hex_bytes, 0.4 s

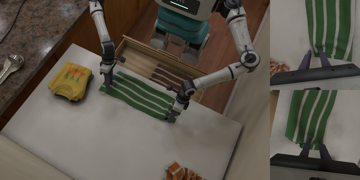R -159 1295 666, -5 93 -37, -33 -36 -87, 33. L 194 1297 458, -23 94 -26, 37 33 87, 34. Base. Camera 2121, 0 90 44, 100 0 0

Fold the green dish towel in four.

80783A76E81B81382684F7FF7CD76E7F881B84F83D800800800
